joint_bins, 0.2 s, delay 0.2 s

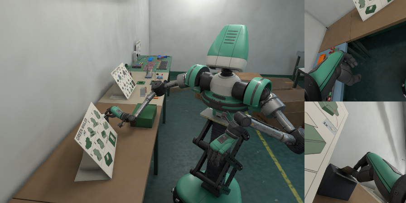R joints 46 62 -66 75 -27 -88 118, 525 -642 107, 28 -84 -47, 14 -45 88, 0, tips 15 41 124, 17 51 125, 6 44 65, -10 40 58, -21 40 53. L joints 42 58 -25 121 66 -86 16, 462 224 184, -10 4 -99, -89 44 11, 31, tips 15 -24 124, 21 -69 125, 4 -70 125, -13 -70 121, -28 -72 109. Torso joints 257. Base. Camera 1203 575 824, -62 -66 -41, -73 69 0

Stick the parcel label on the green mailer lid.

131 133 131 133 130 130 122 0 128 128 128 128 128 128 128 129 127 128 129 127 128 128 128 128 128 128 128 128 128 128 82 128 128 128 128 128 128 128 128 128 128 128 128 128 128 128 128 128 128 128
